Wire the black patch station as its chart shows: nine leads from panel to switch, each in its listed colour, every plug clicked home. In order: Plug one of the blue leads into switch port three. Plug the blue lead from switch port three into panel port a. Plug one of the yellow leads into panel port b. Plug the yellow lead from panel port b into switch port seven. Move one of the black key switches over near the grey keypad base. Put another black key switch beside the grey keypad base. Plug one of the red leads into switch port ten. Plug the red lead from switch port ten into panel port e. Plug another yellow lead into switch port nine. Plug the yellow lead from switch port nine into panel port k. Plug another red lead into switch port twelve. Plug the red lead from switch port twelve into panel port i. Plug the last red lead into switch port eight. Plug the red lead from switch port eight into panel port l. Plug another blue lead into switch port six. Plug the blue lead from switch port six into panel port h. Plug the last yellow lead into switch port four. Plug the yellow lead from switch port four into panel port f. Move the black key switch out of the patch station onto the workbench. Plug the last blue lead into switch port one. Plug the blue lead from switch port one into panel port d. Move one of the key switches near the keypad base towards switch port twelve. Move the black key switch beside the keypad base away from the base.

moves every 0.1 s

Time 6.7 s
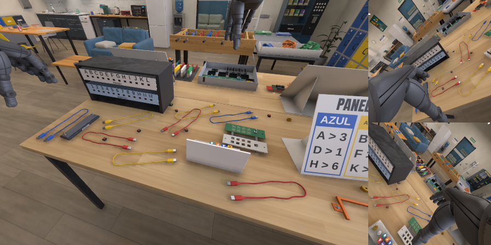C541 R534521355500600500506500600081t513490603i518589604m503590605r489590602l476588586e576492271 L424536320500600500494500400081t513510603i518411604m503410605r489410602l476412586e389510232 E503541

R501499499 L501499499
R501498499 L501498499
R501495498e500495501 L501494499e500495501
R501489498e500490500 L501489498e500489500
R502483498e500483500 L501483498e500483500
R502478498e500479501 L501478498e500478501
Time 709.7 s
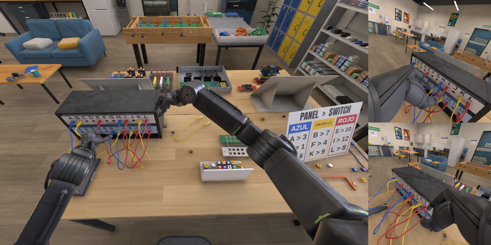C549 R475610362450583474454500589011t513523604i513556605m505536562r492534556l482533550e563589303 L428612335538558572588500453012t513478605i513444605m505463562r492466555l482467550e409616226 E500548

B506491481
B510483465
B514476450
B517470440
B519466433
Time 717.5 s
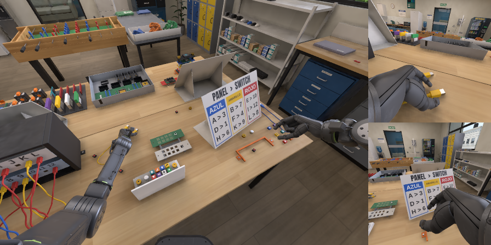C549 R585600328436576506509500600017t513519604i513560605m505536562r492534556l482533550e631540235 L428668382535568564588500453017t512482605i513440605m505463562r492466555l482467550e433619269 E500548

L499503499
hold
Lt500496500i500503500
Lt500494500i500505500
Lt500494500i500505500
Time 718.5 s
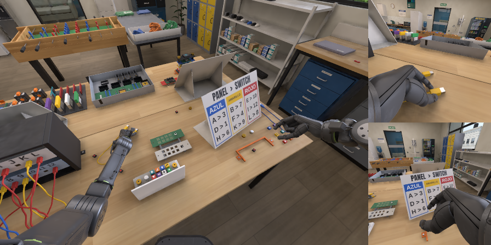C549 R585600328436576506509500600017t513519604i513560605m505536562r492534556l482533550e631540235 L428669382535568564588500453004t513473605i513449606m505463562r492466555l482467550e433619270 E500548

Lt500496498i501505498
Lt501491497i502509496m500500498r500500498l500500498
Lt501488495i502512495m500500497
Lt501488496r500500498l501500498
Lt501488496m500500497r500500498l501500498
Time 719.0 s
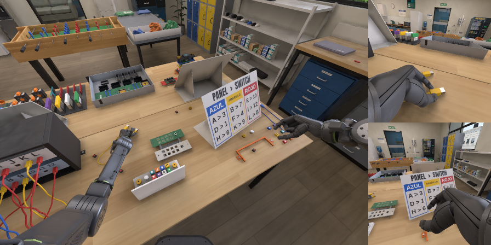C549 R585600328436576506509500600017t513519604i513560605m505536562r492534556l482533550e631540235 L428669382535568564588500453003t513472604i513450605m505463559r492466553l483467548e433619270 E500548

Lr500500498
Lm500500497r500500498l500500498
hold
Lm500500497r500500498l500500498
hold
L499498499
L499492499501500500500m500500498r500499498l500499499e495499499
L499484499502500499500e492500495
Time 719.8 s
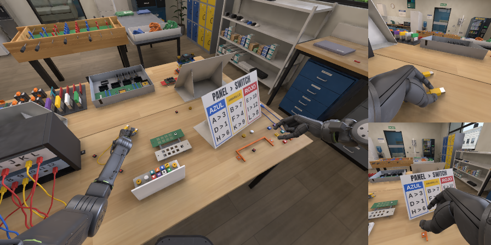C549 R585600328436576506509500600017t513519604i513560605m505536562r492534556l482533550e631540235 L428668382534568565588500453003t513472604i513450605m506463554r492466549l482467544e433619270 E500548

L499472498505500498500e489502490
L499462497508500496500e487503486
L497451494511500494500m500499499r499499499l500499499
L497443492513501493500
L495438489513502493500
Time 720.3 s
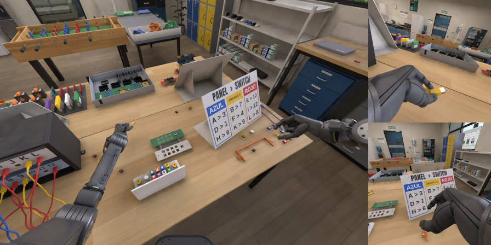C549 R585600328436576506509500600017t513519604i513560605m505536562r492534556l482533550e631540235 L428651381538558572588500453003t512472604i513450605m506462553r491465548l482465543e427621263 E500548

L495436487512502493500
L493435485510501494500e476496483
L493436483509501495500e475494485
L492437480507501496500
L491437478506502497500
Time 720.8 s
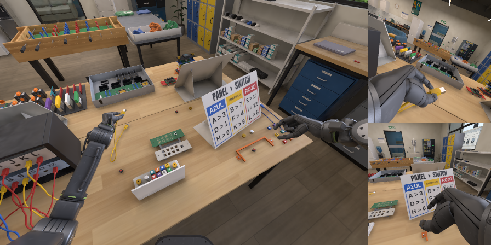C549 R585600328436576506509500600017t513519604i513560605m505536562r492534556l482533550e631540236 L425622375544543579588500452003t512472604i513450605m506462552r491464547l482465543e417619255 E500548

L490438475505502497500
L488439472504502498500e471485487
L487441468e469482486
L486443466502501499500e467480486
L486445465501502499500
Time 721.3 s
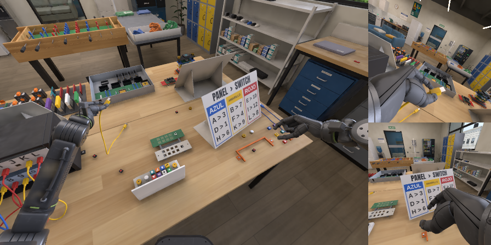C549 R585600328436576506509500600017t513519604i513560605m505536562r492534556l482533550e631540236 L421596362546538580587500450003t512472604i513450605m506462552r491464547l482465543e404613249 E500548

L487448466
L488453469
L489459473500501500500
L490466477e482482492
L492473482500501500500
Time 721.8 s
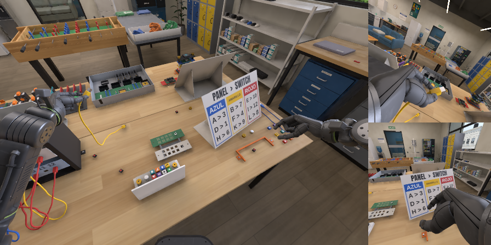C549 R585600328436576506509500600017t513519604i513560605m505536562r492534556l482533550e631540236 L416576350548537579585500448003t512472604i513450605m506462552r491464547l482465543e394604245 E500548

L495484488
hold
L499497498
hold
hold
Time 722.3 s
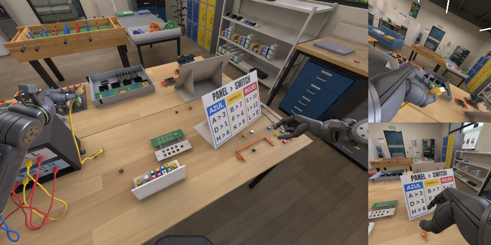C549 R585600328436577506509500600017t513519604i513560605m505536562r492534556l482533550e631540236 L415572347549538579585500448003t512472604i513450605m506462552r491464547l482465543e391602244 E500548

hold
hold
hold
hold
Lt503488496r500499499
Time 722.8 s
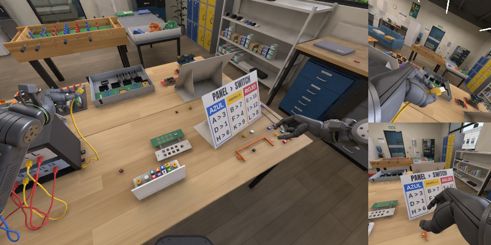C549 R585600328436577506509500600017t513519604i513560605m505536562r492534556l482533550e631540236 L415572347549538579585500448003t512472604i513450605m506462552r491464547l482465543e392602244 E500548

hold
hold
hold
hold
hold
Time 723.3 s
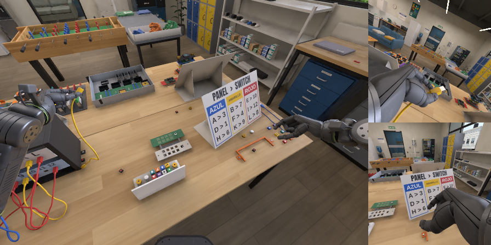C549 R585600328436577506509500600017t513519604i513560605m505536562r492534556l482533550e631540236 L415572347549538579585500448003t514472604i513450605m506462552r491464547l482465543e392602244 E500548

Lt500488496
hold
hold
hold
hold
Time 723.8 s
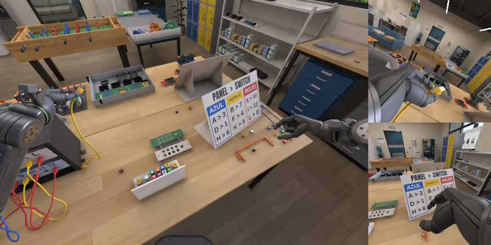C549 R585600328436577506509500600017t513519604i513560605m505536562r492534556l482533550e631540236 L415572347549538579585500448003t513472604i513450605m506462552r491464547l482465543e392602244 E500548

hold
hold
L500500499
L501500500 B500500501
L502500501 B500500502
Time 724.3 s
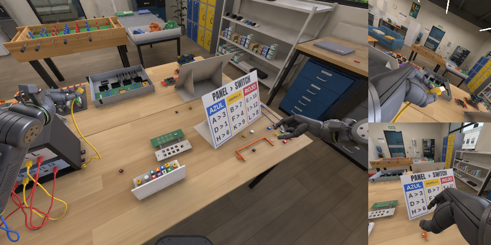C549 R585600328436577506509500600017t513519604i513560605m505536562r492534556l482533550e631540236 L415572347549538579585500448003t513472604i513450605m506462552r491464547l482465543e392602244 E500548

L503499502500501500500 B499501504
L505499502 B499501505
L506500503500502500500 B499501505
L507500504 B500500506
L509499505501502500500 B499501507
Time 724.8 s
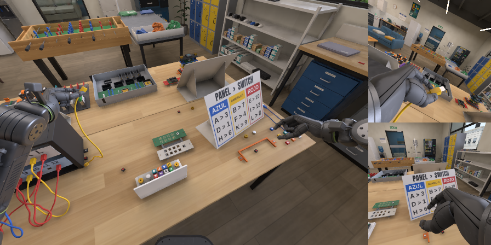C549 R585600328436577506509500600017t513519604i513560605m505536562r492534556l482533550e632540236 L417572349550538578584500446003t513472604i513450605m506462552r491464547l482465543e392602246 E500548

L510499506500502500500 B499501509
L511499507500503500500 B499501510
L512499507500503500500 B499501511
L514500508500503500500 B498501511
L515500509500503500500 B498502512
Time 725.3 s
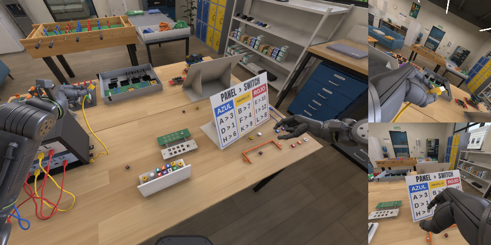C549 R585600328436577506509500600017t513519604i513560605m505536562r492534556l482533550e631540236 L423572352553538576582500443003t513472604i513450605m506462552r491464547l482465543e393602251 E500548

L516499509501503500500e503499514 B499502513
L517499510501504500500 B499502514
L518500511500504500500 B498501515
L520500511500504500500t500489496 B498502516
L522499511500504500500 B498502517
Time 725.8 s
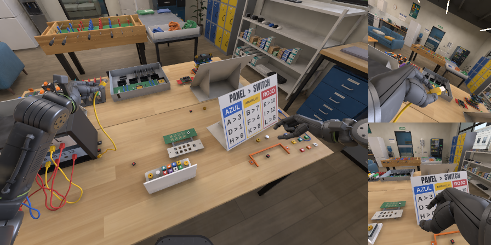C549 R585600328436577506509500600017t513519604i513560605m505536562r492534556l482533550e631540235 L431572357557538573579500439003t513472604i513450605m506462552r491464547l482465543e395602257 E500548

L523499511500504500500 B498502518
L524499512500505500500 B497502518
L525499512500505500500 B497502519
L526499512500505500500e512500519 B498502519
L527499512500505500500e513499520 B498502520
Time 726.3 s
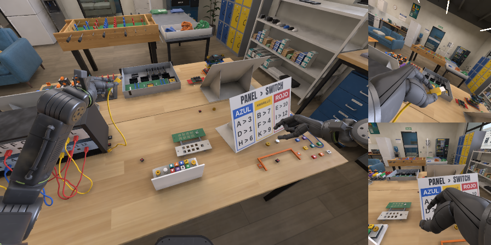C549 R585600328436577506509500600017t513519604i513560605m505536562r492534556l482533550e631540236 L442572363562538569575500434003t513472604i513450605m506462552r491464547l482465543e401603266 E500548

L528500513500505500500e514500519 B498503521
L529500512500506500500e516501519 B497503522
L529499512500506500500e517501520 B497503522
L531499511501506500500e518501520 B497502522
L532499511501506499500e518500520 B497503523
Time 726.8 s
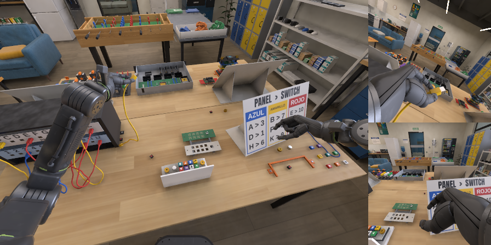C549 R585600328436577506509500600017t513519604i513560605m505536562r492534556l482533550e631540235 L455572369567538564569500427003t513472604i513450605m506462552r491464547l482465543e408603275 E500548

L533499511500506499500 B497503524
L533499511500506500500 B497503524
L533499510500506500500 B497502524
L535499510500506500500 B497503524
L536499509500506500500 B497503525
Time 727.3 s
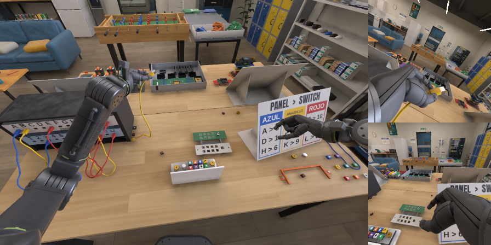C549 R585600328436577506509500600017t513519604i513560605m505536562r492534556l482533550e631540235 L471572374573538557562500422003t513472604i513450605m506462552r491464547l482465543e416603283 E500548

L536499508500506500500 B497503525
L536499508500506500500e520496515 B497503525
L536499507500506500500e520495514 B497503525
L536499507501506500500e521495514 B497503525
L536500506500506500500e522496513 B497503525
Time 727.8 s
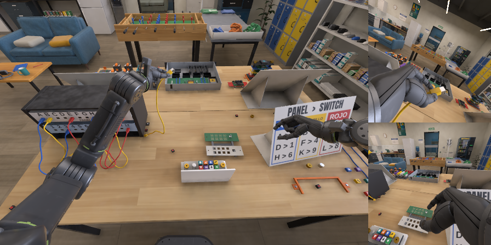C549 R585600328436577506509500600017t513519604i513560605m505536562r492534556l482533550e631540235 L487572378578538551555500416003t513472604i513450605m506462552r491464547l482465543e426601290 E500548

L537499505500506500500e522495513 B497503525
L537499504500507499500 B497503526
L537499503500507499500 B497503526
L536499503500506500500 B497503525
L536499502500506500500 B497503524
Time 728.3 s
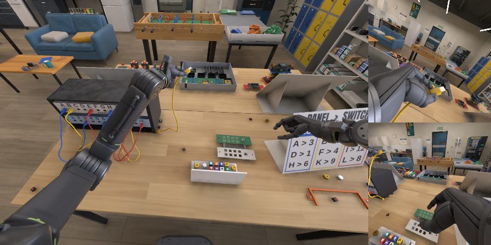C549 R585600328436577506509500600017t513519604i513560605m505536562r492534556l482533550e631540235 L504572380582537543546500411003t513472604i513450605m506462552r491464547l482465543e436599295 E500548

L536499501500506500500 B497503524
L536499500501506500500 B497502524
L536499500501506500500e521492508 B497502524
L535499499500506500500e520491508 B497503524
L534499498500506500500e520491507 B497503524
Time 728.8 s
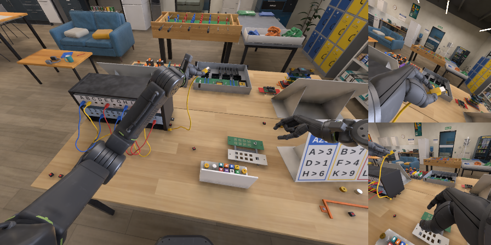C549 R585600328436576506509500600017t513519604i513560605m505536562r492534556l482533550e631540235 L521572381586538535538500407003t513472604i513450605m506462552r491464547l482465543e445596298 E500548

L532499498500506500500e521491506 B497503523
L533498497500505500500e521491505 B497503522
L532499497500505500500 B497503521
L531499496500505500500 B497502521
L530499496500505500500 B498502521
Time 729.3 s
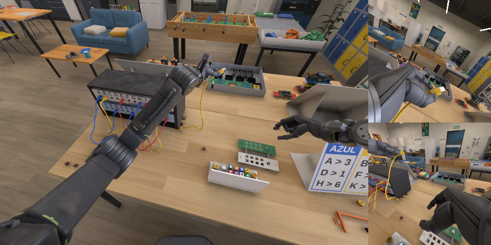C549 R585600328436577506509500600017t513519604i513560605m505536562r492534556l482533550e631540235 L536572380588538528530500405003t513472604i513450605m506462552r491464547l482465543e455593301 E500548

L530499496500505500500 B498502520
L528499496500505499500 B498502519
L526499495500505499500 B498502518
L525499494500504500500 B498502518
L524499494501504500500 B498502517
